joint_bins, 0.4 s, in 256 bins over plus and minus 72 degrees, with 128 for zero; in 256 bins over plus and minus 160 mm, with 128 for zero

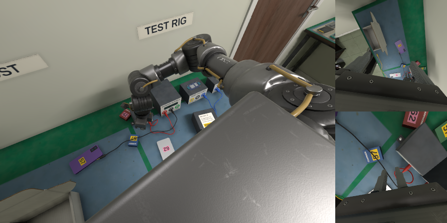R joints 70 28 -101 101 -67 -25 112, 465 -168 93, 10 7 -99, 73 -69 2, 23. L joints 137 35 -124 112 -72 33 -150, 480 280 482, 0 0 -100, 76 -65 0, 110. Torso joints 888. Base. Camera 105 -43 770, 43 -34 -84, -62 -79 0

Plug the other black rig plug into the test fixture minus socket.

130 104 126 109 131 139 88 61 128 128 128 128 128 128 128 255 128 128 128 128
